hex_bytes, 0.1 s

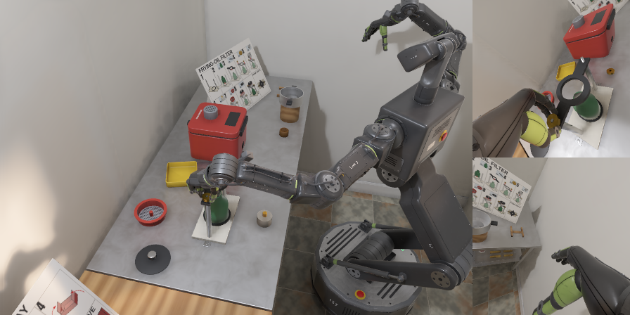R 611 704 1608, 0 100 0, -54 0 84, 96, tips 15 -12 123, 21 106 124, 4 106 125, -13 107 122, -28 104 102. L -90 846 816, 0 100 1, 66 1 -75, 20, tips 16 -29 124, 24 -63 125, 6 -64 125, -10 -43 56, -22 -42 51. Base. Camera 1049, 0 65 76, 100 0 0

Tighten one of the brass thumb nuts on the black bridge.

7FB7FF8018008008000008008008008008008008008008008008008008008008008008008008008008C6F11800800800800800800800800800800800800800800800800800800
